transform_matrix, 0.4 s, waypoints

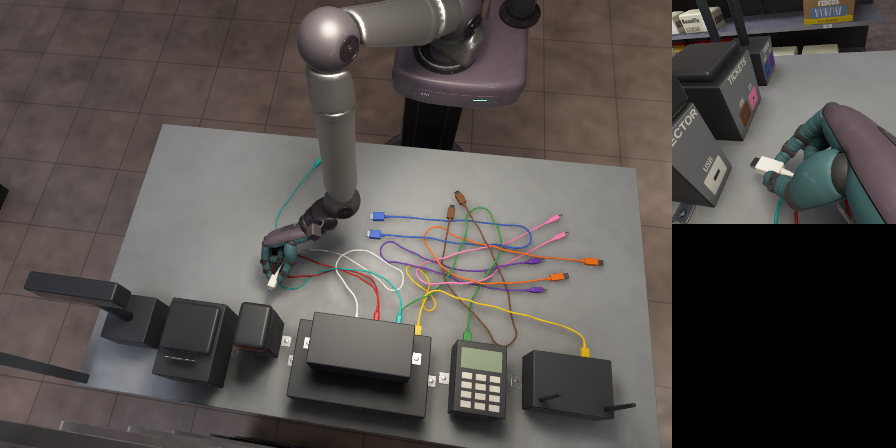R 565 -308 866, 69 -11 -72, -11 -99 4, 3, tips 20 34 124, 16 59 125, 7 45 63, -10 43 56, -22 42 51. Base. Camera 878 -40 1950, -38 -13 -91, -17 98 -7
matrix: 0.718 -0.112 0.687 0.565 -0.050 -0.993 -0.109 -0.308 0.695 0.044 -0.718 0.866; gripper: 0.003; thumb: 0.020 0.034 0.124; index: 0.016 0.059 0.125; middle: 0.007 0.045 0.063; ring: -0.010 0.043 0.056; little: -0.022 0.042 0.051
base: 0.000 0.000 0.000

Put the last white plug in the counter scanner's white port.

matrix: 0.715 -0.013 0.699 0.609 0.021 -0.999 -0.040 -0.304 0.699 0.043 -0.714 0.839; gripper: 0.000; thumb: 0.022 0.068 0.109; index: 0.023 0.026 0.108; middle: 0.007 0.045 0.062; ring: -0.011 0.043 0.056
